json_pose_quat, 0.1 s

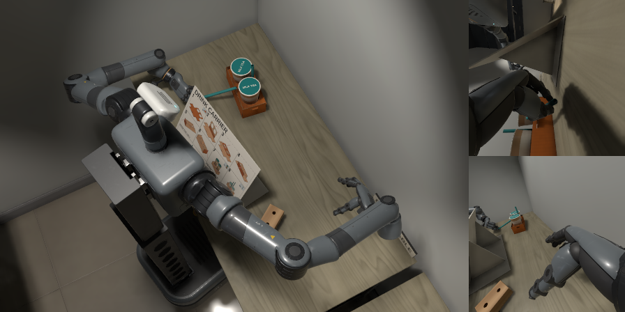R 451 -420 218, -41 59 -70, 83 56 -1, 96, tips 17 -13 122, 29 104 124, 6 107 125, -18 107 121. L 383 311 38, 63 -43 -64, 37 90 -24, 0, tips 16 -36 124, 25 -59 125, 6 -44 67, -13 -41 60. Base. Camera -148 -685 1792, 24 35 -90, 77 -64 -4
{"right": {"position": [0.451, -0.420, 0.218], "rotation": [0.345, -0.434, -0.813, -0.178], "gripper": 0.096, "thumb": [0.017, -0.013, 0.122], "index": [0.029, 0.104, 0.124], "middle": [0.006, 0.107, 0.125], "ring": [-0.018, 0.107, 0.121]}, "left": {"position": [0.383, 0.311, 0.038], "rotation": [0.378, 0.126, 0.898, -0.187], "gripper": 0.000, "thumb": [0.016, -0.036, 0.124], "index": [0.025, -0.059, 0.125], "middle": [0.006, -0.044, 0.067], "ring": [-0.013, -0.041, 0.060]}, "base": [0.000, 0.000, 0.000]}

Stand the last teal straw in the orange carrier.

{"right": {"index": [0.029, 0.106, 0.123]}, "left": {"position": [0.377, 0.314, 0.052], "rotation": [0.378, 0.127, 0.898, -0.188], "thumb": [0.018, -0.041, 0.122], "index": [0.024, -0.053, 0.123], "middle": [0.006, -0.044, 0.068]}}
